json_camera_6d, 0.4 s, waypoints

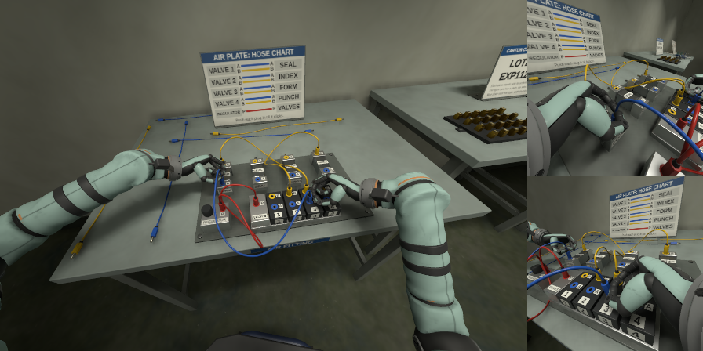R 121 57 445, -78 53 34, -21 -73 66, 0, tips 15 33 88, 16 42 90, 6 37 55. L -110 5 494, 79 57 22, -33 71 -62, 0, tips 18 -29 89, 17 -43 89, 6 -38 53. Base. Head 9 33. Camera 424, -4 -70 -72
{"right": {"position": [0.121, 0.057, 0.445], "rotation": [-0.593, -0.439, -0.675, -0.210, -0.725, 0.656], "gripper": 0.000, "thumb": [0.015, 0.033, 0.088], "index": [0.016, 0.042, 0.090], "middle": [0.006, 0.037, 0.055]}, "left": {"position": [-0.110, 0.005, 0.494], "rotation": [0.512, -0.418, -0.751, -0.334, 0.708, -0.622], "gripper": 0.000, "thumb": [0.018, -0.029, 0.089], "index": [0.017, -0.043, 0.089], "middle": [0.006, -0.038, 0.053]}, "base": [0.000, 0.000, 0.000], "head": [0.148, 0.581]}

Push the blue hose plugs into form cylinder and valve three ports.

{"right": {"position": [0.118, 0.054, 0.446], "rotation": [-0.597, -0.439, -0.672, -0.211, -0.722, 0.659], "gripper": 0.000, "thumb": [0.015, 0.039, 0.086], "index": [0.018, 0.035, 0.087], "middle": [0.006, 0.037, 0.054]}, "left": {"position": [-0.112, 0.004, 0.497], "rotation": [0.512, -0.419, -0.750, -0.335, 0.707, -0.623], "gripper": 0.000, "thumb": [0.016, -0.038, 0.086], "index": [0.018, -0.036, 0.088], "middle": [0.006, -0.037, 0.054]}, "base": [0.000, 0.000, 0.000], "head": [0.149, 0.581]}
